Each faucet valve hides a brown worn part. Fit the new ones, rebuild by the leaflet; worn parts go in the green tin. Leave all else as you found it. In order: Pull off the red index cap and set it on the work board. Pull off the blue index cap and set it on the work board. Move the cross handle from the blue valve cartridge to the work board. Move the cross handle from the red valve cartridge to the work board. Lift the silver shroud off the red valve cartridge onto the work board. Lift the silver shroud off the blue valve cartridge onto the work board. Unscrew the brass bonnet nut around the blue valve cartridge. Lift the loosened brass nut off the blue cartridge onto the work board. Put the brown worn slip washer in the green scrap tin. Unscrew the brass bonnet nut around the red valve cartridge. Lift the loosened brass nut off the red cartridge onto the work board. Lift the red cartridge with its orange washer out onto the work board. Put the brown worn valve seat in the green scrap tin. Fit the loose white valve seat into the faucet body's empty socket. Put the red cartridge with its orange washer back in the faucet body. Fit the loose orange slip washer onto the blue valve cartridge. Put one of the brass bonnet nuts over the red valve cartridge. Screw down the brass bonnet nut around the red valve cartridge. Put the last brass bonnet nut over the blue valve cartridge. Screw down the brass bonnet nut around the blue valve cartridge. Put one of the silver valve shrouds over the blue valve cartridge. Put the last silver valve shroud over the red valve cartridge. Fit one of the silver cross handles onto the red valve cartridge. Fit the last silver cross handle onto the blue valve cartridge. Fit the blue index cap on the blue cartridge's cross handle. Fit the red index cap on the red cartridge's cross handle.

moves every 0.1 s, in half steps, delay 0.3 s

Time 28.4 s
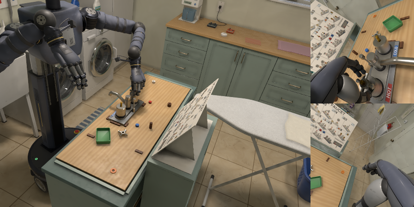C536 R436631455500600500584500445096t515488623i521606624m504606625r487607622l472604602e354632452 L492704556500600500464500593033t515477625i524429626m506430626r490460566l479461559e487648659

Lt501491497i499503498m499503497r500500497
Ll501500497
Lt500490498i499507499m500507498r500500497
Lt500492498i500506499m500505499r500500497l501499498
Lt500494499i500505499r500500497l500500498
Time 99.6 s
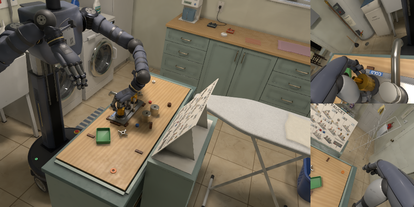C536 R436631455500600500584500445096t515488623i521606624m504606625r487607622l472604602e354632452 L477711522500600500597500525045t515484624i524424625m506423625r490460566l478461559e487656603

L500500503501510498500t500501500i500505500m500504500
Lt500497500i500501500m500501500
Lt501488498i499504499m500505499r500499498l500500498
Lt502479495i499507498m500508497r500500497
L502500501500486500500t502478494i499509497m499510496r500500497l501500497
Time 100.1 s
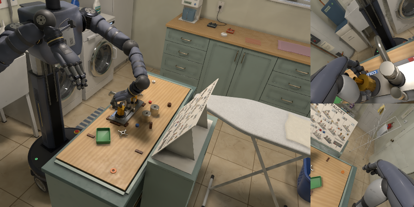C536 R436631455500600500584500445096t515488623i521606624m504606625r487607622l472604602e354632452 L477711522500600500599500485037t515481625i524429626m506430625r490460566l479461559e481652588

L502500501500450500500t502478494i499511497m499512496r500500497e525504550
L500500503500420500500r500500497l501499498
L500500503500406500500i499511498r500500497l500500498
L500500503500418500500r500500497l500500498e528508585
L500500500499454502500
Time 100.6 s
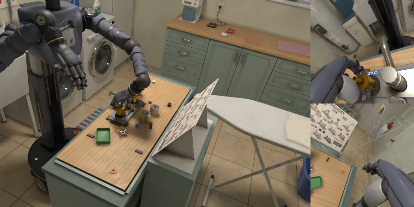C536 R436631455500600500584500445096t515488623i521606624m504606625r487607622l472604602e354632452 L477711522500600500600500508033t515478624i524430625m506430625r490460562l479460556e483652592

L500500500t504479495r500499497l500499498
hold
hold
Lr499499498l500499498
hold
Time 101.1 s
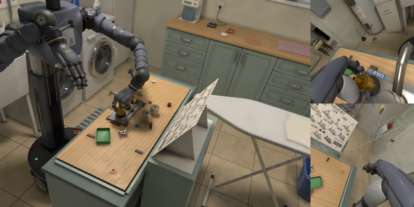C536 R436631455500600500584500445096t515488623i521606624m504606625r487607622l472604602e354632452 L477711522499600500586500551033t514478624i524430625m506430625r490459558l479459553e489654608

L500504503
Lr500498499
L502504504501500498500
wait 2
L503504502500458500500
L503504502500418500500
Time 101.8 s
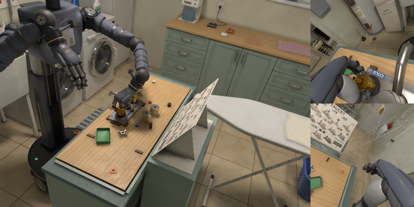C536 R436631455500600500584500445096t515488623i521606624m504606625r487607622l472604602e354632452 L477711522500600500586500551033t514478624i524430625m506430625r490457556l478458551e489654608

L502504504500408500500e517486569
L502504504500416500500
L500504503500420500500e507494541
L500504503500420500500e496524532
L499504504500420500500
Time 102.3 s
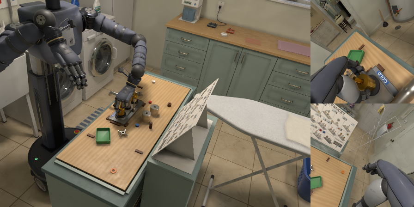C536 R435631455500600500584500445096t515488623i521606624m504606625r487607622l472604602e354632452 L477711522500600500549500587033t514478624i524430625m506430625r490457555l478458551e491653618

L499506504500416500500
L500506503500410500500
L500506503501404498500
L500506503501400498500
L500506503500398500500
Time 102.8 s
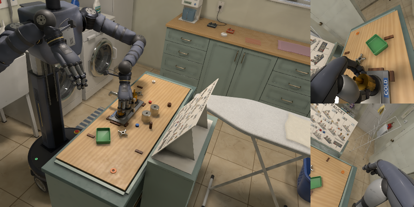C536 R436631455500600500584500445096t515488623i521606624m504606625r487607622l472604602e354632452 L477711522500600500478500598033t515478624i524430625m506430625r490457555l478458551e491657624

L500506503500396500500t503480495i498511497
L500504503501420498500t501490498i499505499m500505498
L499504502503458500500t499500500i500499500m500499500
L499506502503514500500t499501500i500498500m500498500e507492508
L500506503501568498500t500502500i500497500m500497500
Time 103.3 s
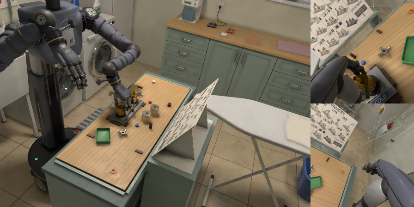C536 R436631455500600500584500445096t515488623i521606624m504606625r487607622l472604602e354632452 L477711522500600499410500544033t516478624i524430625m506431625r490457556l478458551e484668611

L500502503500602500500t500504500i500497500m500497500
L500498503500612500500t500505500i500496500m500495500r500502502l500501502e534454577
L500496500499608502500t500503500r500501504l500501503
L498498499499596502500t500501500r500502507l501503504e524444534
L498498499499588502500m501499500r500501506l501501505
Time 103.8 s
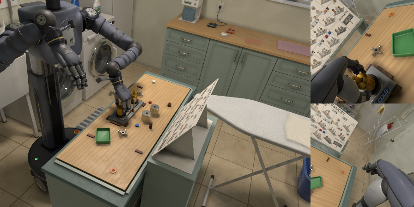C536 R436631455500600500584500445096t515488623i521606624m504606625r487607622l472604602e354632452 L477712522500600501437499577041t515482624i524425625m506426625r490457556l478458551e486666616

L503498500499584502500r500501503
L503498500499580502500r500500502l500500503
L501498498499578502500r500500502
L501496498499582502500l500500502
L500498497499586502500r500500502
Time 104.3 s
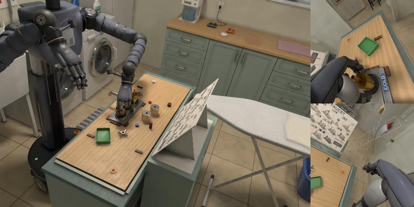C536 R436631455500600500584500445096t515488623i521606624m504606625r487607622l472604602e354632452 L477713522501600501523499597046t515484624i524423625m507423625r490459563l479461557e492652623

L498500499499592502500
L498500499500602500500
L498500499500610500500
L498498499500614500500e462478382
L500498500500594500500t500495500i500505500m500508500
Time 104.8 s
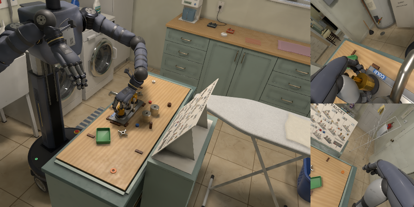C536 R436631455500600500584500445096t515488623i521606624m504606625r487607622l472604602e354632452 L477712522500600500586500550046t515484624i524423625m507423625r490459566l478461559e488655608

L500498500501556498500m500510500e476478436
L500500503501526498500t500495500i500505500m500505500
Lt500501500i500505500m499500500
Lt500499500i499500500m500501500
Lt501492498i499503499m500506498r500500499l500500499
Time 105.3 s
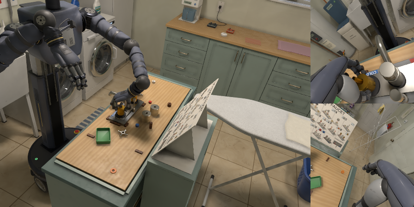C536 R436631455500600500584500445096t515488623i521606624m504606625r487607622l472604602e354632452 L477712522499600500599501486038t515481624i524427625m507429626r490459566l478461559e482651589

L501500498501500498500t501483496i499506498m500510497r500500497l500500497
Lt502478495i499509498m499512496l501500497
Lt501480495r500500497
L500500500500476500500i499509498m500513496r500500497l501499498
L500500500500436500500m500513496l501499498
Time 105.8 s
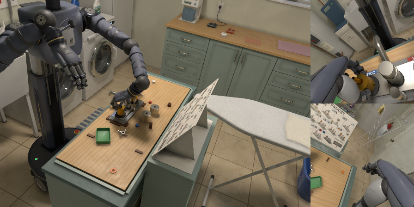C536 R436631455500600500584500445096t515488623i521606624m504606625r487607622l472604602e354632452 L477712522500600500599500484034t515478624i523430625m506429625r490459564l478461557e481651588

L502500501498408499500r500500497l500500498e542512596
L502500501498398499500t500483496i499508498m499512496l500500498
L502500501500396500500t501481495i499509498m499513496r500499497l500500498
L503500500500398500500l500499498e524492590
L504500501497404500500r500499498l500499498
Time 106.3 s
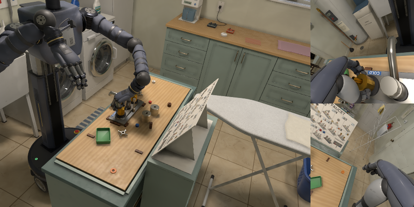C536 R436631455500600500584500445096t515488623i521606624m504606625r487607622l472604602e354632452 L477712522501600500595499532033t515478624i524431625m506429625r490460560l479460554e486653599

L503500502497414500500r499499498
L503500502500422500500
L503502502500426500500
L503502502501428498500e501502516
L503502502501428498500
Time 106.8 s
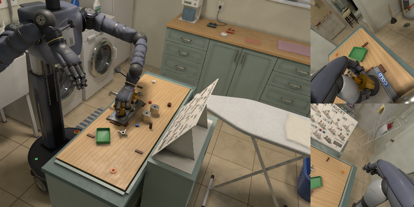C536 R435631455500600500584500445096t515488623i521606624m504606625r487607622l472604602e354632452 L477712522500600500538500592033t516477624i524430625m506429626r490458557l478459551e492651620

L503502502501420498500
L503502502501412498500
L503502502501404498500
L502502504501398498500e480538444
L502502504501396498500t499481496r500499499l500499500
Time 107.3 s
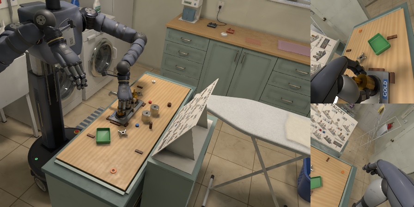C536 R436631455500600500584500445096t515488623i521606624m504606625r487607622l472604602e354632452 L477712521500600500471500596033t516477624i524430625m506429626r490458556l478459551e492652623

L502502504501396498500
L502502504501416498500t499490498i499505499m500507498
L501502506501454498500t500499500i500499500m500499500r500501500l500501500e482510461
L501502506503508500500t500501500i500498500m500498500
L502502504502566501500t500502500i500497500m500497500
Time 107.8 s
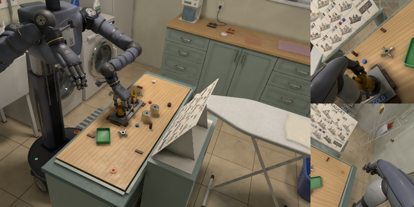C536 R436631455500600500584500445096t515488623i521606624m504606625r487607622l472604602e354632452 L477712521500600499405500530033t516478624i524431625m506429625r490457556l478458551e484664605

L500502503502602501500t500503500i500497500m500497500e536464581
L500500503500614500500t500503500i500497500m500496500
L497498500499612502500
L497498500499602502500t500501500m500499500e523448548
L498496499497594500500
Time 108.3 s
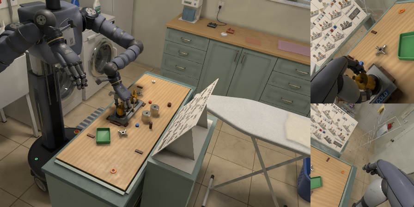C536 R436631455500600500584500445096t515488623i521606624m504606625r487607622l472604602e354632452 L477712522500600501427499568040t516481624i524426625m506425626r490458556l478459551e487660612

L501496498497584500500
L501496498497578500500m500499500r500500501l501500501
L503496500499574502500t499500500i500499500r500500503l501501504
L501498498499572502500r500500503
L500496497499574502500r500500503
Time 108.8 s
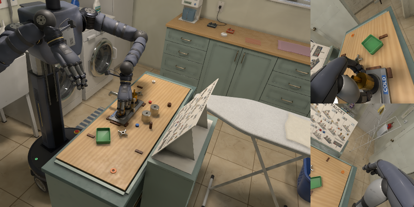C536 R436631455500600500584500445096t515488623i521606624m504606625r487607622l472604602e354632452 L477712522501600502503498600044t516483624i524424625m506424626r490458556l478459551e493649623

L498498499499576502500l500500502e484544465
L500498500499588502500r500500502l501501503
L500502500499602502500r500500502
L500500497500612500500r500500502l501501503
L498500499500610500500t500497500i500502500m500503500r500501505l500500503
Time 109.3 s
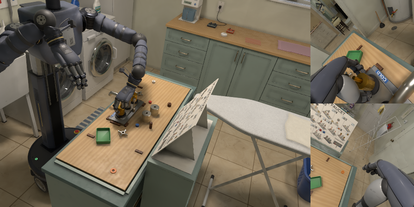C536 R436631455500600500584500445096t515488623i521606624m504606625r487607622l472604602e354632452 L477712522500600501566499576045t515483624i524424625m506423626r490459560l478460555e491651617

L500498497500582500500t500495500i500505500m500506500r500501504l500500502
L500498500501546498500
L502498501501520498500t499501500i500504500m500506500
Li500504500m500505500
L502500501t500498499i499500500m500502499
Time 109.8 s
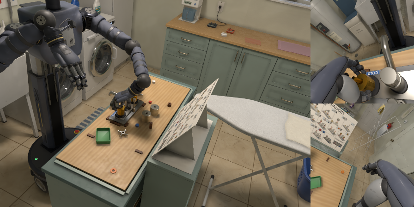C536 R436631455500600500584500445096t515488623i521606624m504606625r487607622l472604602e354632452 L477712522499600500600501500039t516481624i524427625m506427626r490460566l479461560e483653594

Lt501490498i499503499m500504498r500500499l500500499
L502500501500496497500t501483497i499506499m500508497r500500497l501500497
L502500501500462497500t501481496i499509498m500510496e521500539
L502500501500420500500t501486498i499507499m500508498r500500497
L502500501500396500500t501485497i499508498m500509497r500500497l501500497
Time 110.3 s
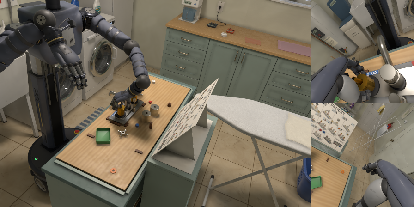C536 R436631455500600500584500445096t515488623i521606624m504606625r487607622l472604602e354632452 L477712522500600500600500495035t515479624i524430625m506429625r490460565l479461559e482653591

L502500501498390499500t501483496i499509498m500510497e532504608
L502500501497398500500t502481495i499510498m500512496r500500497
L503500502499410502500r500499497l500500498
L503500502499416502500l500500498
L502500501498418499500m499512496r500499498l500499498e504504544
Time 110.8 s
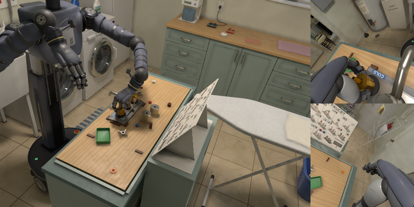C536 R436631455500600500584500445096t515488623i521606624m504606625r487607622l472604602e354632452 L477712522501600501570499572033t515478624i524430625m506429625r490460560l479461555e490654614

L500502503500420500500e497518533
L500502503500420500500r499499498l500499499
L500502503501418498500
L500502503501414498500
L502502501500406500500r500498499l500499499
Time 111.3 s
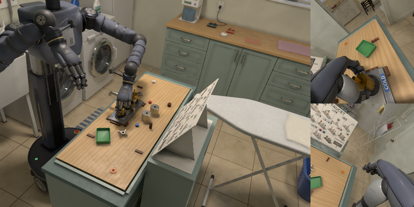C536 R436631455500600500584500445096t515488623i521606624m504606625r487607622l472604602e354632452 L477712522500600500503500600033t515477624i524430625m506429625r490459557l479460552e491655624

L502502501500396500500
L502502504501390498500
L500502503501390498500t501483496m500510496e465538417
L500502503501420498500t500492499i499504499m500504499
L500500503501462498500t499500500i500499500m500499500
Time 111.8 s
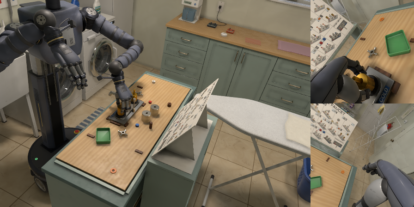C536 R436631455500600500584500445096t515488623i521606624m504606625r487607622l472604602e354632452 L477712522499600499425500566033t516477624i525430625m506430625r490457556l478459551e486666615

L500502503503520500500t500501500i500498500m500498500
L500502503503574500500t500502500i500497500m500497500
L500500503500604500500t500504500i500496500m500496500e536460578
L499498502500614500500
L500498500499606502500
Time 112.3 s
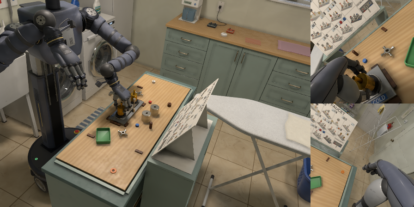C536 R436631455500600500584500445096t515488623i521606624m504606625r487607622l472604602e354632452 L477712522500600500412500548037t516479624i525427625m506428625r490457556l478459551e483668609

L498498499499596502500m500499500e523448533
L498498499499588502500i499499500m500499500r500501502l500501504
L501496498499582502500r500503504l500501503
L503498500498580503500r500501505l501503504
L501496498496580502500r500500504l501501504
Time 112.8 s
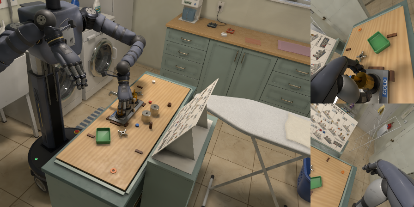C536 R436631455500600500584500445096t515488623i521606624m504606625r487607622l472604602e354632452 L477712522501600502494498600044t515483624i525424625m506424625r490457556l478459552e491655624

L500496497497582500500r500500503
L498498499499584502500l500499503
L500500497499592502500r500500502l500500502
L500500497500604500500m501500500r500500502l500500502
L498500499500610500500r500500502e472488390
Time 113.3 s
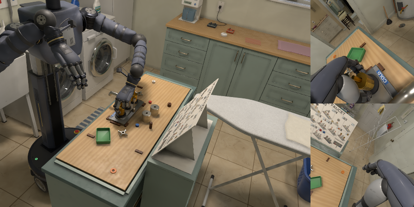C536 R436631455500600500584500445096t515488623i521606624m504606625r487607622l472604602e354632452 L477712522500600501563499578045t515483624i524423625m506423625r490459562l479461557e491654617

L498500499500612500500
L500498500500592500500t500495500i500505500m500505500r500501502e465472402
L500498500501556498500
L503498502502526497500i500505500m500505500
Lt499501500i500505500m500505500
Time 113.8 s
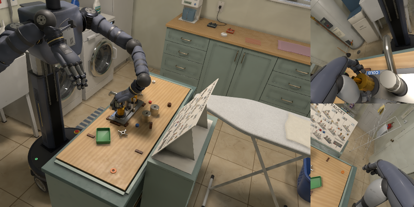C536 R436631455500600500584500445096t515488623i521606624m504606625r487607622l472604602e354632452 L477712522499600499600501502045t515483624i524423625m507423625r490459565l478461559e485653596

Lt499497500i500502500m500502500
Lt500488498i499504499m500505498r500500498l501500498
Lt501480496i499508498m499509497r500500497
L501500498500478500500t502479494i499509497m499510496l501500497
L500500500498438499500t501478494i499511497m500512496r500500497
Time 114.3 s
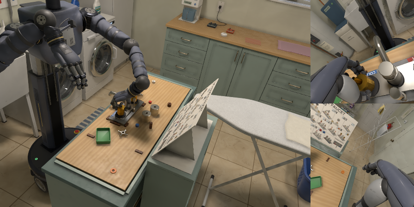C536 R436631455500600500584500445096t515488623i521606624m504606625r487607622l472604602e354632452 L477712522500600500599500485035t515479624i524430625m506429626r490460566l479461559e481650588

L500500500498408499500t501481496i499510498m500511497r500500497l501500498e541512597
L502500501498398499500t500484496i499509498m500510497r500500497l500500498
L502500501499396502500t501481496i498510498m499511497r500500497l500500498
L503500500499398502500t502479495i498511498m499513496l500500498e525492592
L503500500498404499500r500499497l500499498
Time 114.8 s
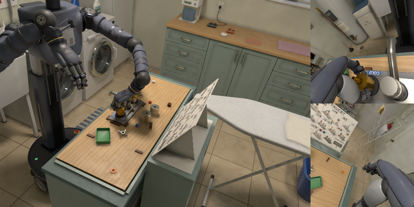C536 R436631455500600500584500445096t515488623i521606624m504606625r487607622l472604602e354632452 L477712522501600501595499532033t515478624i524430625m507429625r490460561l479461556e486652599

L503500500498414499500l500499498
L504502501497422500500m500512496l500499498
L504502501500426500500r499499499e505492526
L503502502501428498500
L503502502501428498500t501480495r500499499l500499499
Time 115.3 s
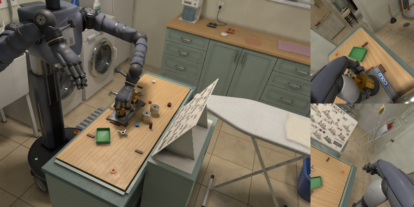C536 R435631455500600500584500445096t515488623i521606624m504606625r487607622l472604602e354632452 L477712522500600500538500592033t515478624i524430626m506429625r490459558l479460552e492650620

L503502502500420500500t501481495r500499499
L503502502500412500500t501480495i498511497
L503502502501404498500r500499499
L503502502501398498500
L503502502501396498500e474536429
